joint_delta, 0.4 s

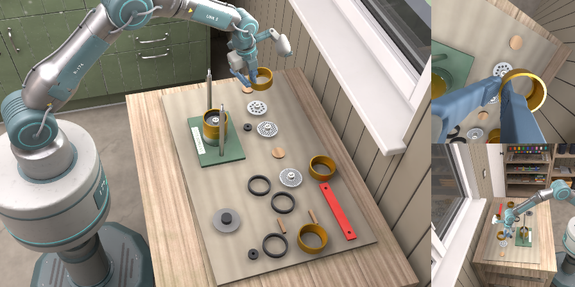R joints -26 45 79 -2 45 96, 663 297 147, 18 6 -98, 92 34 19, 6. Torso joints 200. Base. Camera 492 -837 1182, 3 64 -77, 100 -4 0

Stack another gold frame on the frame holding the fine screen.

R540376664509482450494
